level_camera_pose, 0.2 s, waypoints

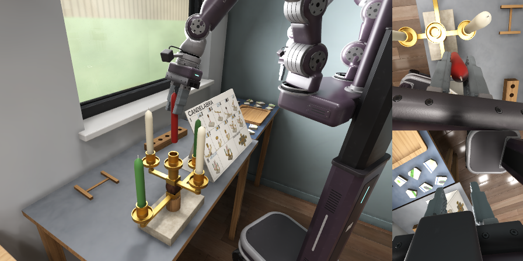R 476 261 1174, 1 100 0, 71 0 -71, 40. L -52 237 618, -25 94 -22, -68 -1 73, 23. Base. Camera 582, 2 44 90, 100 -5 0
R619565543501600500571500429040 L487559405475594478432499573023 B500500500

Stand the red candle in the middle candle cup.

L489556392476594477430500572000
